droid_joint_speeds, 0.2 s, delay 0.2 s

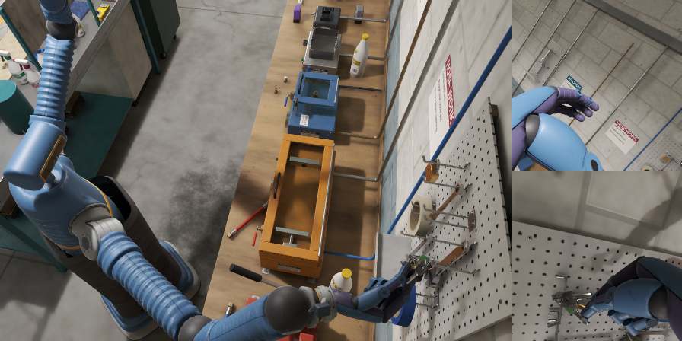R joints -39 98 109 65 59 -66 121, 444 -1035 1854, 95 -2 33, 15 -86 -48, 0, tips 15 43 143, 14 53 142, 6 37 66, -9 36 57. L joints 124 32 -39 89 -92 73 -69, 432 62 2017, 5 -100 -8, -99 -5 -9, 116, tips 15 27 139, 23 -111 142, 6 -111 142, -11 -112 137. Torso joints 474. Camera 90 -1053 2594, 33 43 -84, 75 -66 -4

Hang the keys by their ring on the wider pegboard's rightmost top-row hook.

[-0.06, -0.07, -0.04, 0.03, 0.06, 0.25, -0.07, 1.00, 0.005, 0.004, -0.003, 0.000, 0.000, 0.000, 0.000, 0.000, 0.000, 0.000, 0.000, 0.000, 0.00, 0.00, 0.00, 0.00, 0.00, 0.00, 0.00, 0.00, 0.000, 0.000, 0.000, 0.000, 0.000, 0.000, 0.000, 0.000, 0.000, 0.000, 0.000, 0.000, 0.000]
